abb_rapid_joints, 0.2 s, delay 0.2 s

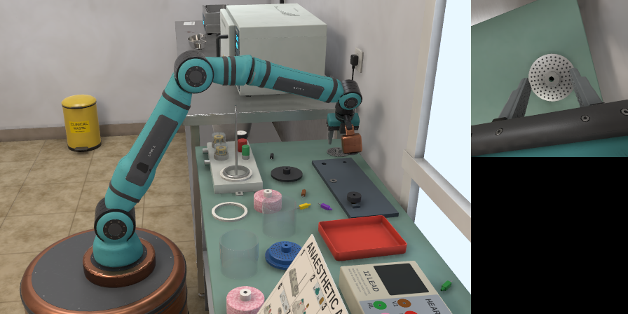R joints -17 25 81 23 71 92, 848 334 50, -6 37 -93, 99 15 0, 59. Base. Camera 685 -1605 849, -11 90 -41, 99 11 -1
MoveAbsJ [-17.5,25.5,81.2,23.0,71.0,91.9], vmax, fine, tool0;
g_MoveTo 58.9;
Set_base [0.0,0.0,0.0];

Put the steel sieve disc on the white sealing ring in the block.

MoveAbsJ [-17.4,25.4,81.4,23.0,70.8,91.8], vmax, fine, tool0;
g_MoveTo 54.4;
Set_base [0.1,0.0,0.0];
